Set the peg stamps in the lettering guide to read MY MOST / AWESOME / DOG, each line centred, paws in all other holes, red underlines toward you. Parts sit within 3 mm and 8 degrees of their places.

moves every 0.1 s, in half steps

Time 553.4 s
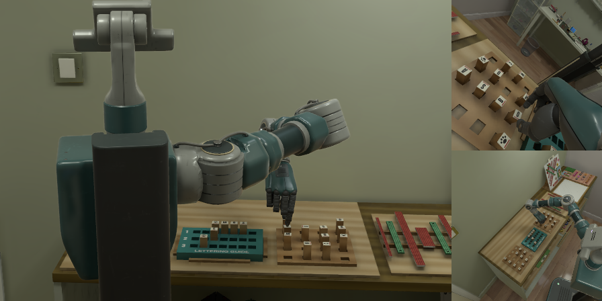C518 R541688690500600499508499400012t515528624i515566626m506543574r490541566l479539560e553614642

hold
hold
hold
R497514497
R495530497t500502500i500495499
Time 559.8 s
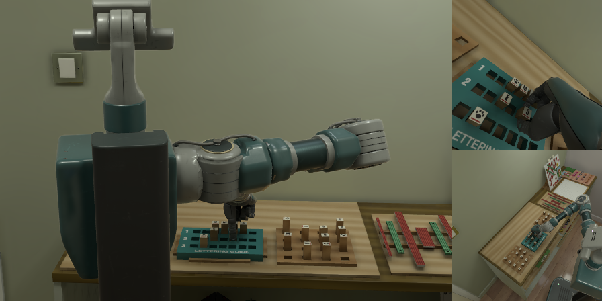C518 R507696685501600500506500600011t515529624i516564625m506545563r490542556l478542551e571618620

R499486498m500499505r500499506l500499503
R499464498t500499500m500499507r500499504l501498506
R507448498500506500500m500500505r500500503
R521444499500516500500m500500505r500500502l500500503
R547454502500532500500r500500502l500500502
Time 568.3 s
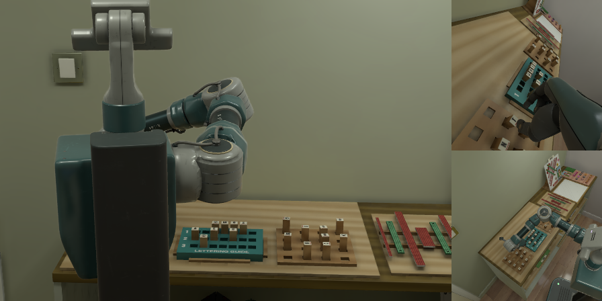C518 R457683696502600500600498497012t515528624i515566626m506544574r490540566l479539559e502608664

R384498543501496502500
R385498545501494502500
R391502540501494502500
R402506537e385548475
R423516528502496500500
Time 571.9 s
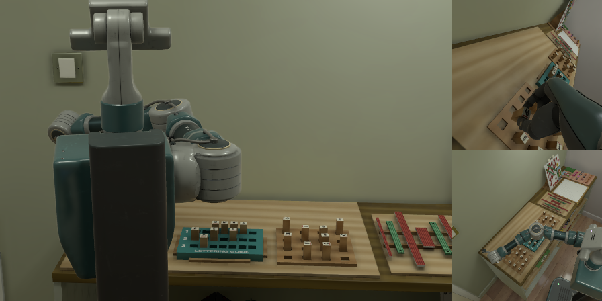C518 R429680708500600501597500523006t515532624i516560625m507546562r490542557l478541551e475617662

R591482482498430500500
R605496475498426500500
R617500472500420500500
R623500469500418500500
R628500469500418498500
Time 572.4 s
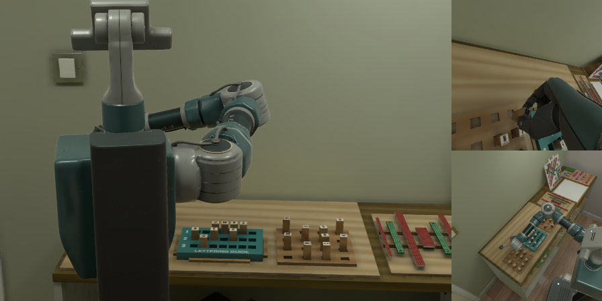C518 R456677703500600501564499577006t515532624i516560626m507546562r490542557l478541551e517608661

R621502469499422498500
R608506472500430498500
R588512477500442500500
R564518483500456500500
R540520490500472500500
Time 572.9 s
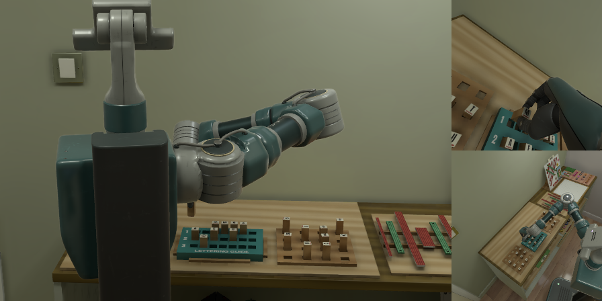C518 R481680697500600501513499599006t515532624i516560626m507546562r490542557l478541551e552609643

R518514494
R503504497
hold
hold
R499512498
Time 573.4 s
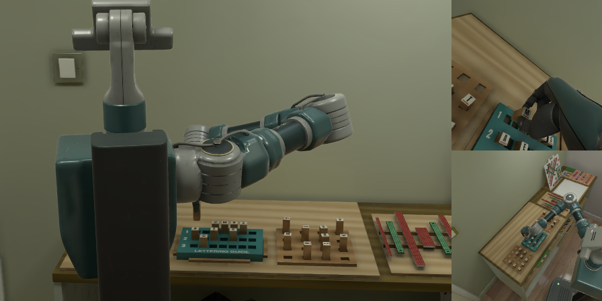C518 R484682697500600501508499600006t515532624i516560626m507546562r490542557l478541551e555610640

R499528498498500500500
R499540498
R498542500
R499538498
R499532498
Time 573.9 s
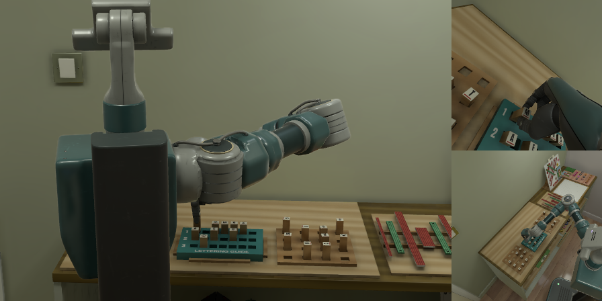C518 R484691697501600500508500600006t515532624i516560626m507546562r490542557l478541551e554614642

R497526497
R497524497
R499514498
hold
hold
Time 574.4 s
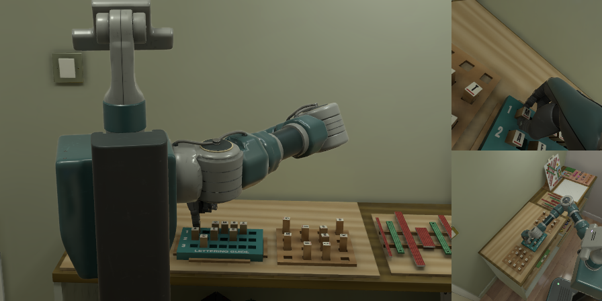C518 R483695697501600500508500600006t515532624i516560626m507546562r490542557l478541551e553616643

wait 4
R498498500
hold
hold
hold
R499502498t501507498i501493498
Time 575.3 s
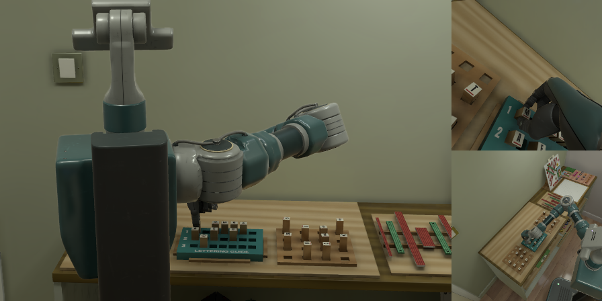C518 R483695697501600500508500600006t515532624i516560626m507546562r490542557l478541551e553616643

Rt500501500i500499500
R499502498t500499500i500501500
Rt500498500i500502500
Rt500498500i500502500
Rt500497500i499502500
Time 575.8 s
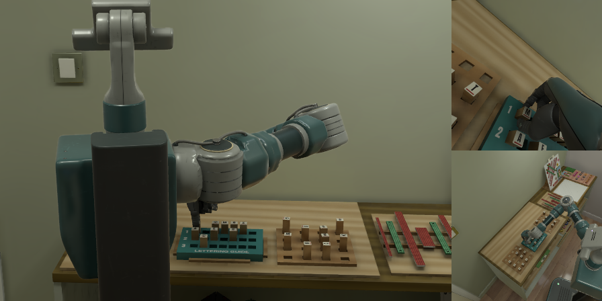C518 R483696697501600500508500600010t515529624i516563626m507546562r490542557l478541551e553616643

Ri499502500
Rt500499500i499503500m500499505r500499502l500499501
R498488500i500502500m500500505r500497503l501497503
R498466500r500497503
R488448499m500501503r500498503l501499505
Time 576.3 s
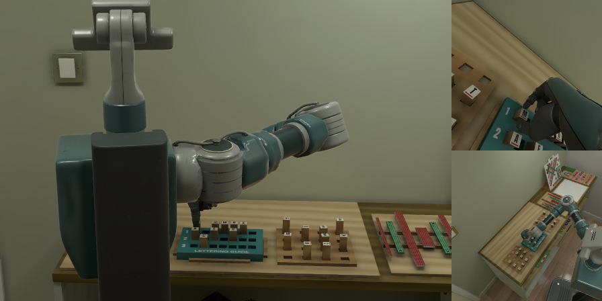C518 R483692697500600500508500600013t515528624i515566626m507545567r490539560l479538554e553615642

R472444497500502500500m500497505r500501504e490472508
R445454496500504500500m500498505r500501504e462474529
R418470498500508500500r500501503l500500502e434482549
R389484497500508498500m499500502r500500502l500500502e405490565
R367494497500510498500m499500502r500500502
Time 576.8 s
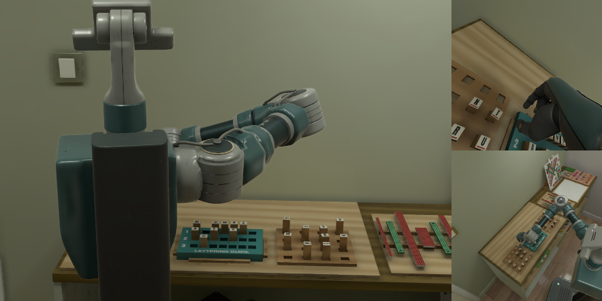C518 R465684697501600500513500599012t515528624i515566626m506543573r490540565l479539559e541610651

R354496496502510500500
R353500495502512500500
R361502494502510500500m500501501
R375508495502510500500
R402516496502508500500
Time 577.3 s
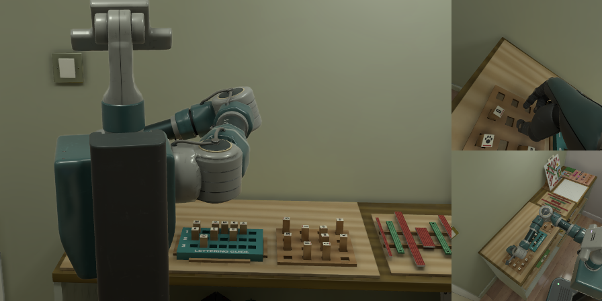C518 R431685697501600501522499598012t515528624i515566626m506544574r490540566l479539559e507612664

R431526497
R459524498500502500500
R482514497
hold
hold
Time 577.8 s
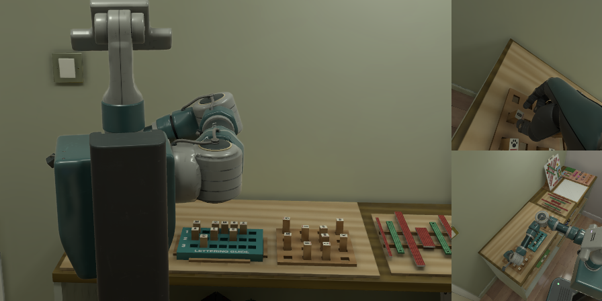C518 R424689697501600501523499597012t515528624i515566626m506544574r490540566l479539559e497616665

hold
hold
R500516500
R500530498502498500500t500503500i500495499
R499536498t500505500i500493499
R499528498
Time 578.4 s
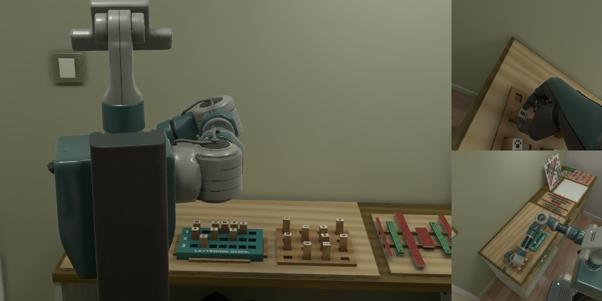C518 R424693697501600502523498597008t515530624i515562625m506544574r490540566l479539559e496618665

R499516498t500504500i500498500
Rt501504499i501496499
Rt501509497i501491497m500500497r500501498l500501498
Rt501514495i502486495r500500497l501500497
Rt501513496m500500497l501501497
R499490498t501514496m500500497r500500497l501501498
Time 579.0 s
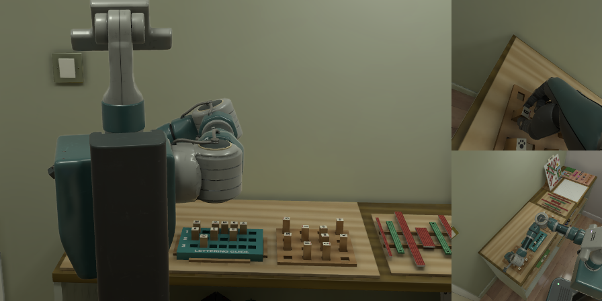C518 R424695697501600502523498597005t515532624i516560625m506544572r491540563l479539557e496620665

R499472498m500500497r500500497l500500498
R502448499500504500500m500500497l500500498
R507428496500512500500i502486495m500500497r499500497l500500498
R522424493500522500500
R540438488500534500500m500500497r500501497l500501498
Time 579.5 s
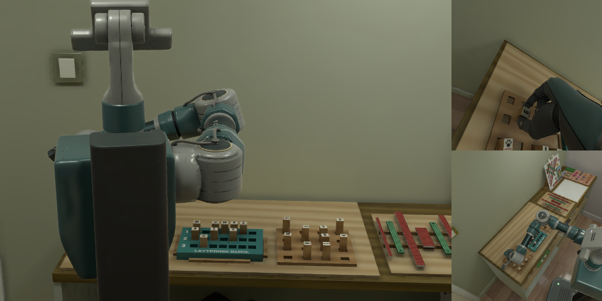C518 R426683696500600502530498595005t515532624i516560625m506544567r490540559l479540554e498613665

R567460482500544500500
R591482474499552498500m500500497r500501498l500501498
R609494468499556498500
R618500466499558498500e563478489
R623502463500558500500m500501499r500502499e560450482
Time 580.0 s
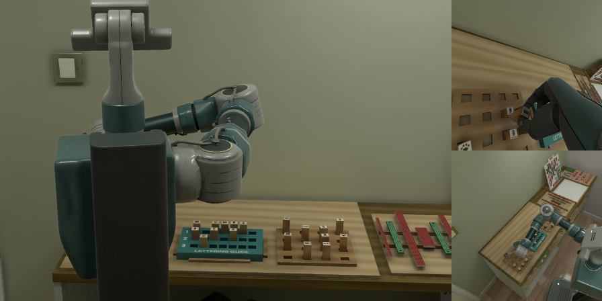C518 R449678690501600501567499574005t515532624i516560625m506544564r490541557l478541551e510609663

R625500464500558500500e566452477
R627500464498558500500e571460473
R627500464499558498500e582478469
R626500466499558498500e587490464
R625502464499558498500
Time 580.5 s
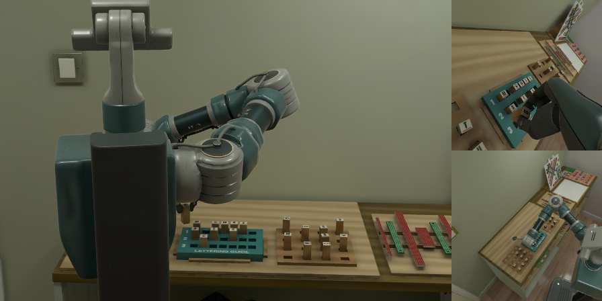C518 R480678682501600501594499533005t515532624i516560625m506545563r490543556l478541551e529601656

R618502466498554500500
R605506469500548500500
R583514476500538498500
R558522482500528498500
R532520488499516498500
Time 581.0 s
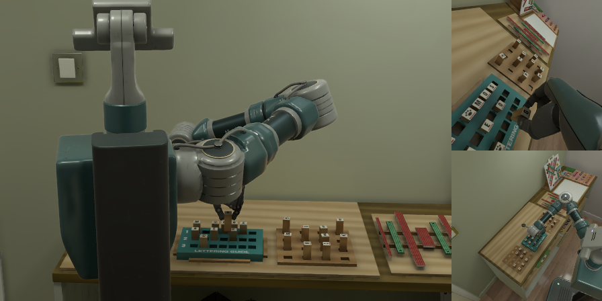C518 R504680675501600500600499496005t515532624i516560625m506545563r490543556l478541551e547604646

R514510493
hold
hold
hold
R496512499502500499500
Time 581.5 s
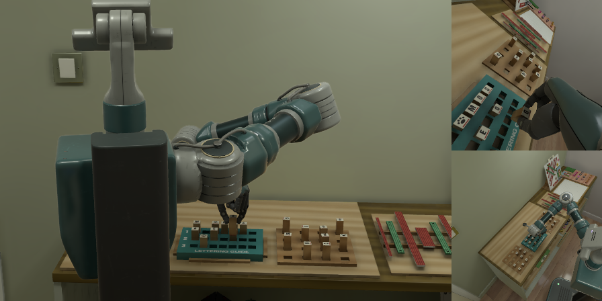C518 R506682674502600500600498493005t515532624i516560625m506545563r490543556l478541551e548605645

R496526499
R497538497
R499540498500498498500
R499538498
R499532498
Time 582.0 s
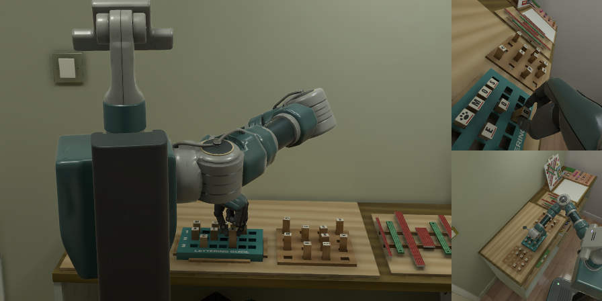C518 R506691674503600500600497494005t515532624i516560625m506545563r490543556l478541551e546609648

R499526498e492506506
R499522498
R499512498
hold
hold
hold
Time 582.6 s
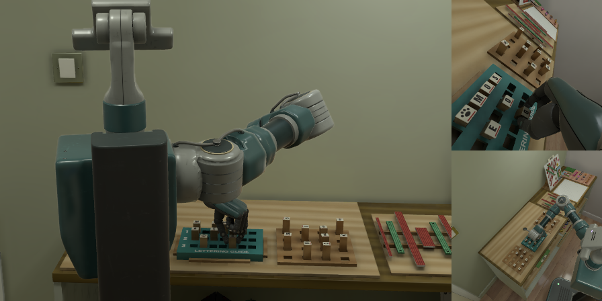C518 R506695674503600500600497494005t515532624i516560625m506545563r490543556l478541551e545611649

R498500500t502510497i502490497
R498502500t501503499i501497499
R499502498t500499500i500501500
Rt500499500
Rt500498500i500501500
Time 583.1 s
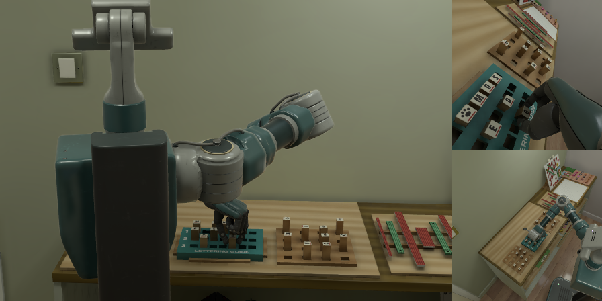C518 R506696674503600500600497494008t515531624i516562625m506545563r490543556l478541551e545611649

Rt500498500i500502500
Rt500498500
R499488498i499502500m500500501r500500501l500500501
R499466498m500498504r500498504l500500503
R505450503i499501500m500497505r500499503l500499503
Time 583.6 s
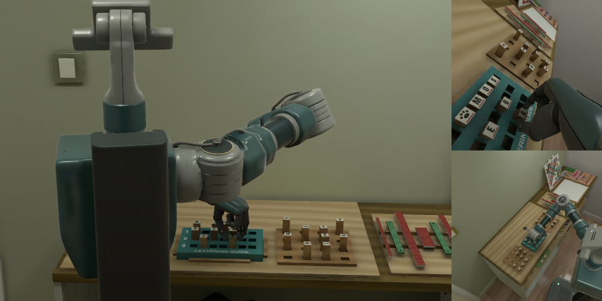C518 R506692674503600500600497494011t515529624i515565625m506544566r490542558l478541553e545610648

R514446512500502500500i500501500m500500505r500498506l501498505
R529456524500504500500t500499500m500500504l500499503
R546470537500506502500r499500504l500500503
R563484551500506500500m500500502r500500502l500500502
R575492560500508500500m500500502r500500502
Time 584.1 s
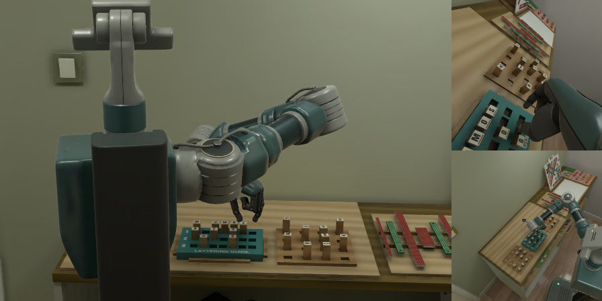C518 R517684683502600500599498490012t515528624i515566625m506543570r490541564l478540558e552606643

R582496566500508500500m500500502r500500502
R586498569502508500500m500500502r500500502l501500501
R581502564502506500500m500500502e508500492
R573508556502506500500m500500502
R555516545500506500500l500499501
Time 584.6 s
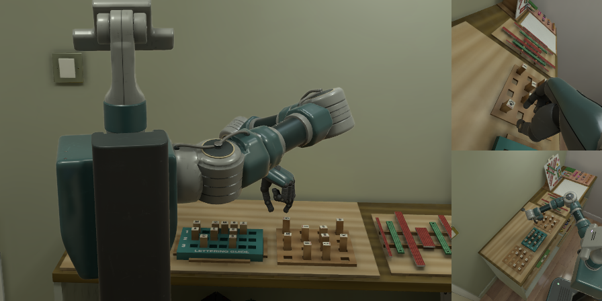C518 R537685699501600499599499483012t515528624i515566625m507543573r490540566l479540559e555607640

R540526531
R522524518
R509512506
hold
hold
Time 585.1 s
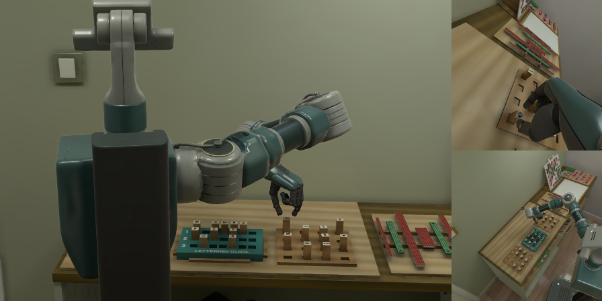C518 R542689703501600499598499482012t515528624i515566625m507543574r490540566l479539560e554609641

hold
hold
R497514497502502500500
R497530497t500502500i500497500
R497536497t500504500i500495500
R499528498
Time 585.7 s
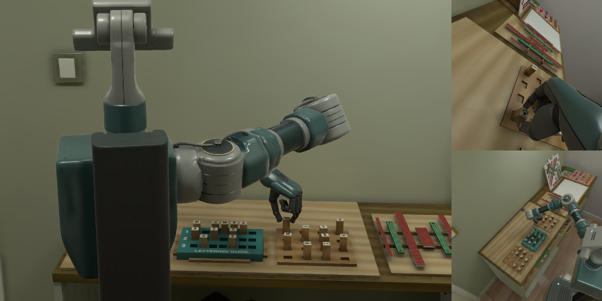C518 R541694703501600500598499481008t515530624i515563626m507543574r490540566l479539560e553611642

R499514498t500504500i500495500
Rt500499500i500499500
R499500498t501504499i501494498r500500499l500500499
Rt501510497i502489496m500500497r500500497l501500497
Rt501514496i502487495
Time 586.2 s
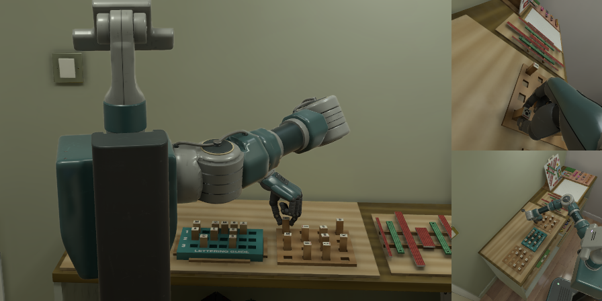C518 R542696703501600500598499481005t515531624i516560625m507543572r490540564l479539558e553612643

R499488498m500500497r500500497l501501497
R499470498t501514496i502488496m500500497r500500497l501500497
R497446497500494500500m500500497l501500498
R494426492500482500500t502514496m500500497r500500497l500500498
R487424486500462500500
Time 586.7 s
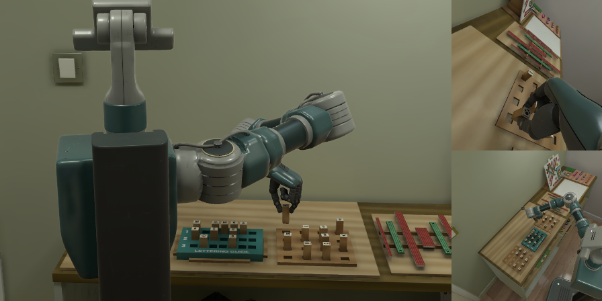C518 R541685702501600500599499489005t515532624i516560625m507543568r491540560l479539554e555609640

R477436476500444500500m500500497r500500497l500500498
R464460464500426500500
R450482452500414500500m500500497r499501498l500501498
R441496442500408500500
R436500436500406500500e552538425
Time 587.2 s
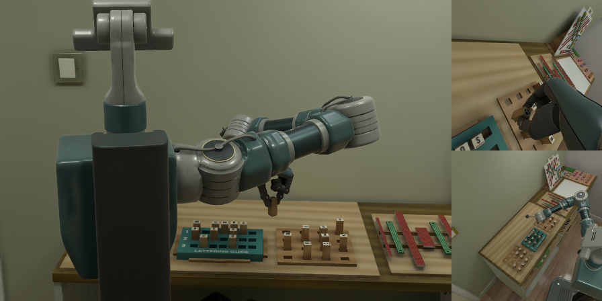C518 R530678692501600501583499555005t515532624i516560625m507543564r490541558l479540552e567607625

R434498436500406500500m500501498r500501499l500501499e549544422
R436500436500406500500
R439502439500412500500
R444506444500422500500m500501500r500501499l500501500
R456512456500438500500
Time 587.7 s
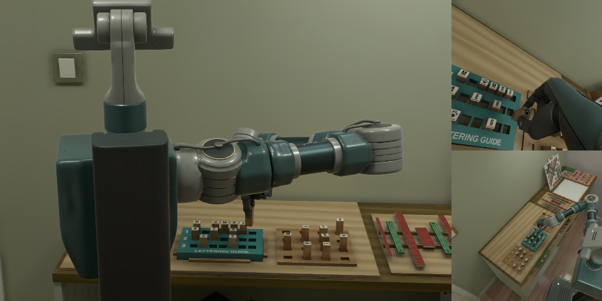C518 R515678678501600501524498597005t515532624i516560625m507545563r490542556l478542551e576616608

R467522469500454500500
R480522481498472501500
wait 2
R499498498
hold
R499502498
